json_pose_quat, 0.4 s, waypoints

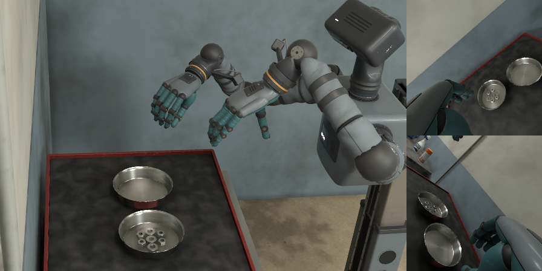R 514 -96 157, 41 26 -88, 53 72 46, 38, tips 15 20 124, 21 73 126, 4 74 125, -13 74 122, -28 75 109. L 409 180 287, 0 0 -100, -100 0 0, 96, tips 15 12 123, 21 -106 124, 4 -106 125, -13 -107 122, -28 -104 102. Camera 765 1376 1040, -19 -83 -52, -98 18 8
{"right": {"position": [0.514, -0.096, 0.157], "rotation": [0.156, 0.321, 0.913, 0.196], "gripper": 0.038, "thumb": [0.015, 0.020, 0.124], "index": [0.021, 0.073, 0.126], "middle": [0.004, 0.074, 0.125], "ring": [-0.013, 0.074, 0.122], "little": [-0.028, 0.075, 0.109]}, "left": {"position": [0.409, 0.180, 0.287], "rotation": [0.002, 0.708, -0.707, 0.000], "gripper": 0.096, "thumb": [0.015, 0.012, 0.123], "index": [0.021, -0.106, 0.124], "middle": [0.004, -0.106, 0.125], "ring": [-0.013, -0.107, 0.122], "little": [-0.028, -0.104, 0.102]}}

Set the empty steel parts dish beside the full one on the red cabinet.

{"done": true}
